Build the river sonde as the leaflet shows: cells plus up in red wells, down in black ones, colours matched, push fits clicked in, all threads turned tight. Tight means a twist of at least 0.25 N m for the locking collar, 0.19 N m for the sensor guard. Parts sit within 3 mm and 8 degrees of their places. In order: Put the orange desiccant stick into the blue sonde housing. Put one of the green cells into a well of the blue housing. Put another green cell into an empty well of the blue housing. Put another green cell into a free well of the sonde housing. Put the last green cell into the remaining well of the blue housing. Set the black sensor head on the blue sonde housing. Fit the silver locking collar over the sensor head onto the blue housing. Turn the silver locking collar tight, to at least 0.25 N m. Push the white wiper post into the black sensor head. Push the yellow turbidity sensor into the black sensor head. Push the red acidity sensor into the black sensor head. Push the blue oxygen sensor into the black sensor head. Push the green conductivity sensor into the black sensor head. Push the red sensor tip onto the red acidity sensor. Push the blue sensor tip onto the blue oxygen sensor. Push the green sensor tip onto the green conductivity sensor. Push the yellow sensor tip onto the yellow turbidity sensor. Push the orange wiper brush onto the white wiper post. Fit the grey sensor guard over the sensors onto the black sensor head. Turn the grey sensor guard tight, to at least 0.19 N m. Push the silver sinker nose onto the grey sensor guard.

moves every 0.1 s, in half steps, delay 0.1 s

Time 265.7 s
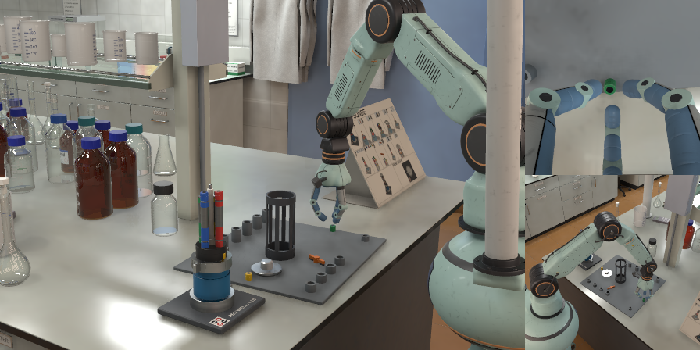C516 R544647677500600500453500588025t500479647i518510647m482510647e571517630

R505514503
R505514503
R504516501
R502516501
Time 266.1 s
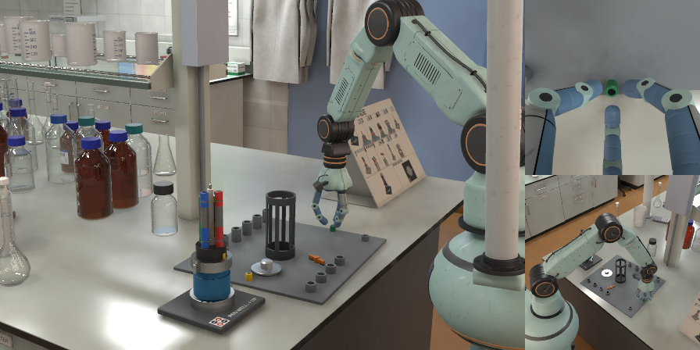C516 R545650677500600500453500588025t500479647i518510647m482510647e571519631

R500514500
R500510500
hold
R500502500
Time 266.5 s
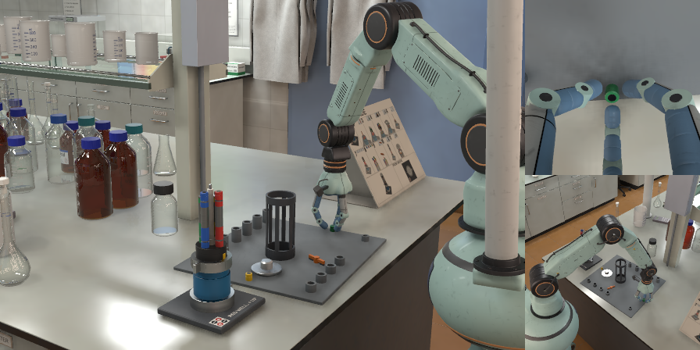C516 R545653677500600500453500588025t500479647i518510647m482510647e570521632

Rt500505500i496497500m504498500
hold
Rt500505500i496497500m504498500
Rt500505500i495497500m504497500
Rt500505500i495498500m504497500
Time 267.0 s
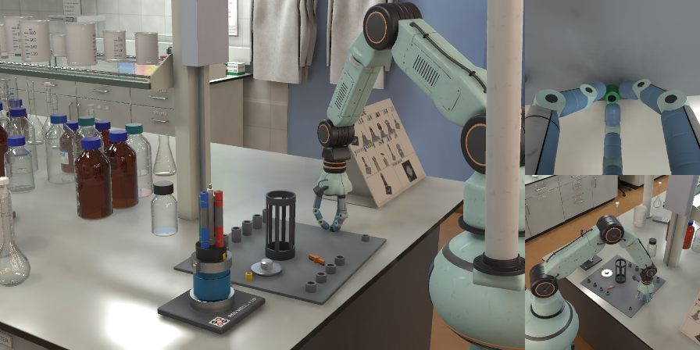C516 R545653677500600500453500588017t500484647i514508647m485509647e570521632

Rt500505500i495497500m504497500
Rt500503498i496498498m504498498
Rt500508496i490494494m510495494
Rt500512493i484491489m516491490
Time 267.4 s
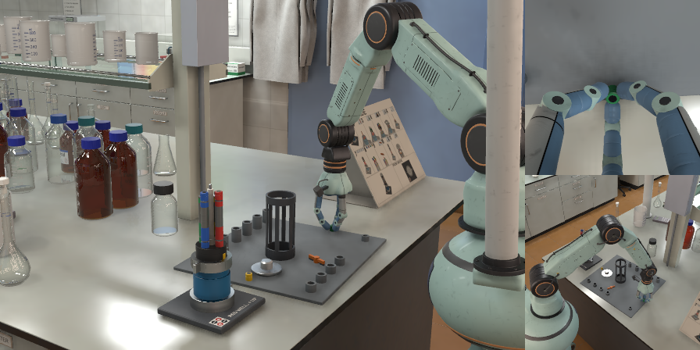C516 R545653677500600500453500588012t500487648i512507648m487507648e570521632

Rt500513493i483490489m516491490
R500496500i484491490
R500484500
R499466498
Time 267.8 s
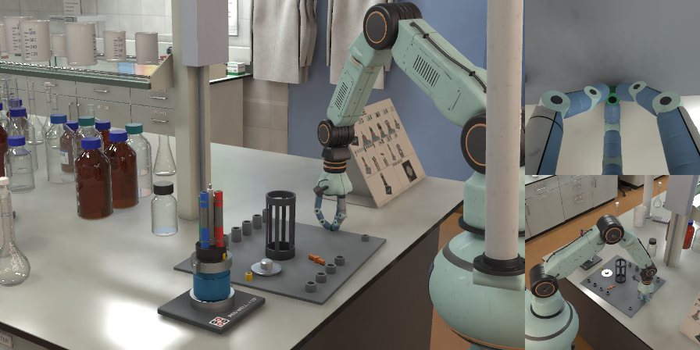C516 R545653677500600500453500588010t500488646i511506646m488507646e570521632

R492440490500502500500i485490490
R485420479500504500500
R476414467501508498500
R468418456501510498500
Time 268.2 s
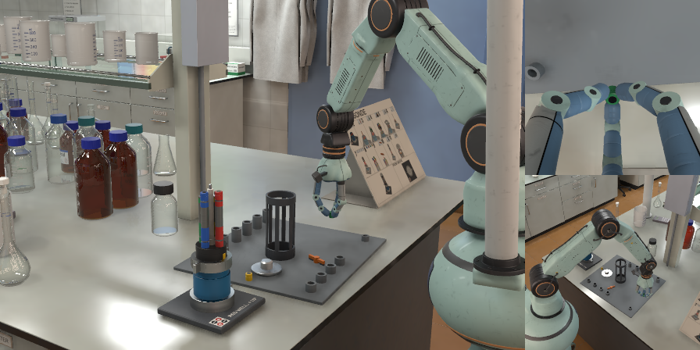C516 R544641675500600500455500589010t500488646i511506646m488507646e572512626

R460422446498512499500
R456430439498512499500
R451436434498514499500
R448440429500514500500
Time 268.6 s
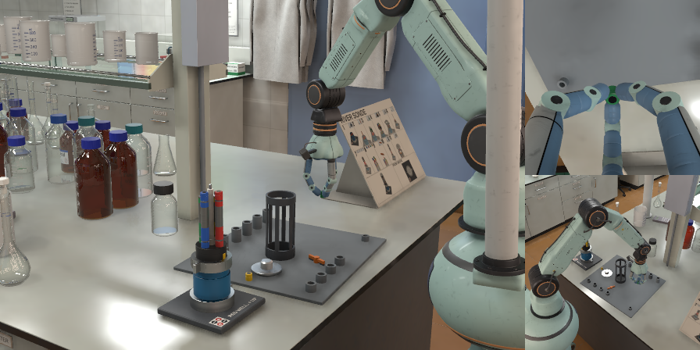C516 R536624664500600500462500593010t500488646i511506646m488507646e572501614

R447444426500514500500
R446446424498516499500
R444450423498516499500
R440452420498516499500
